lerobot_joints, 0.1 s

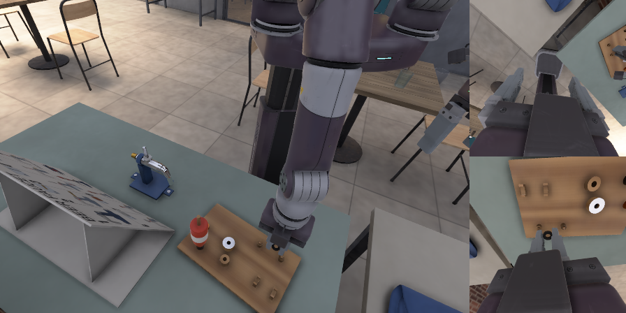R joints 5 61 32 72 0 14 29, 459 -226 66, 0 0 -100, -57 -82 0, 19. L joints -17 26 14 111 0 29 17, 406 84 309, 0 0 -100, 0 -100 0, 94. Torso joints 938. Base. Camera 689 -393 583, -70 15 -70, 14 99 7
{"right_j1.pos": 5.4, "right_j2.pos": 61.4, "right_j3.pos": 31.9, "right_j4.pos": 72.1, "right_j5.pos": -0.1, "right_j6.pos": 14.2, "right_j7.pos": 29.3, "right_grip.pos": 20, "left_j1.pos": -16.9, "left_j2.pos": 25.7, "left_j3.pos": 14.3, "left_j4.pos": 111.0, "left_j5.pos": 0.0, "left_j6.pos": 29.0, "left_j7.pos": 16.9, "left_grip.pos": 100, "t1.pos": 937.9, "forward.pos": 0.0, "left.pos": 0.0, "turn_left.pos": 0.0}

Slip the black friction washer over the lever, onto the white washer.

{"right_j1.pos": 11.3, "right_j2.pos": 54.4, "right_j3.pos": 35.0, "right_j4.pos": 79.3, "right_j5.pos": -0.6, "right_j6.pos": 11.3, "right_j7.pos": 24.1, "right_grip.pos": 0, "left_j1.pos": -16.9, "left_j2.pos": 25.7, "left_j3.pos": 14.3, "left_j4.pos": 111.0, "left_j5.pos": 0.0, "left_j6.pos": 29.0, "left_j7.pos": 17.0, "left_grip.pos": 100, "t1.pos": 937.8, "forward.pos": -0.2, "left.pos": 0.0, "turn_left.pos": 0.0}
